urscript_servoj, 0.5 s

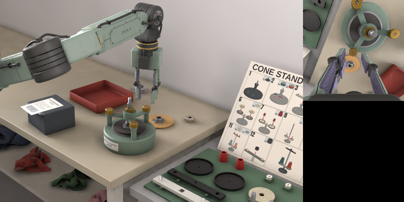R joints 94 112 -82 99 113 -94 158, 595 -323 946, 0 0 -100, -49 87 0, 37. Torso joints 591. Base. Camera -433 -1293 1571, 67 62 -42, 69 -73 2
servoj([1.6486, 1.9621, -1.4267, 1.7230, 1.9783, -1.6431, 2.7505])
rq_move(176)
set_torso([0.591])
set_base([0.000, 0.000, 0.0000])

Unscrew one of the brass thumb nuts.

servoj([1.6503, 1.9428, -1.4654, 1.7491, 1.9537, -1.6022, 2.8691])
